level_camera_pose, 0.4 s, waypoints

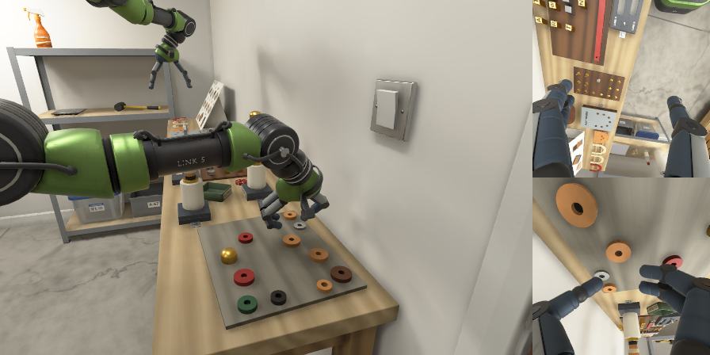R 51 327 573, -10 92 37, -97 -1 -25, 44, tips 0 -32 129, 12 30 131, -12 29 130. L -386 86 1259, 0 100 0, -92 0 -40, 126, tips 0 75 145, 12 -74 147, -12 -74 147. Base. Camera 383, 0 36 93, 100 0 0
R513582393490592537403499475044t500500500i500500500m500500500 L403522565500600500408500460126t500500500i500500500m500500500 B500500500

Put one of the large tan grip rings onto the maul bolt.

R513592393490592537403500475044
